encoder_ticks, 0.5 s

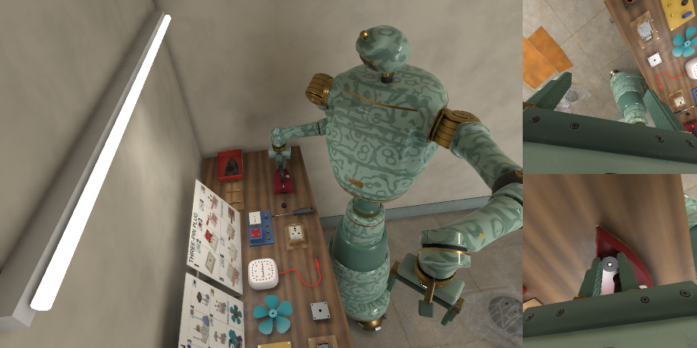R joints -37 -1 51 112 60 -104 -46, 35 -479 905, -1 -1 -100, -53 85 0, 24. L joints 105 42 -95 62 139 -122 62, 548 365 1314, 0 0 -100, 0 -100 0, 110. Torso joints 536. Base. Camera 969 378 2037, -50 -54 -68, -66 74 -11
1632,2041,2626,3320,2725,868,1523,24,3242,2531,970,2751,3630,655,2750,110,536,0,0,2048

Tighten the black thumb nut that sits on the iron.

1656,2026,2647,3309,2719,854,1623,0,3242,2531,970,2751,3631,654,2751,110,536,0,0,2048
